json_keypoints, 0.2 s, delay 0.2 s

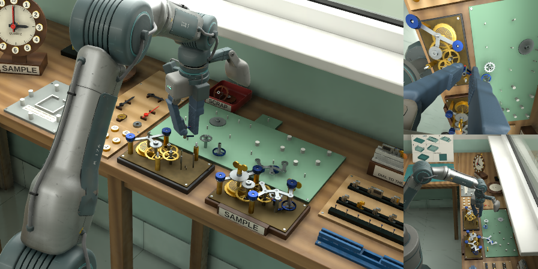R 611 -45 72, 1 0 -100, 77 -64 1, 17. Base. Camera -617 -439 934, 79 24 -56, 32 -95 5
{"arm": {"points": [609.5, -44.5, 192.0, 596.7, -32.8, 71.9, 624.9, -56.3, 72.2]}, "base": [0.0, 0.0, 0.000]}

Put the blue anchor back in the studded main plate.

{"arm": {"points": [554.9, -56.5, 194.9, 541.6, -49.5, 74.8, 568.6, -64.2, 74.9]}, "base": [0.1, -0.2, 0.000]}
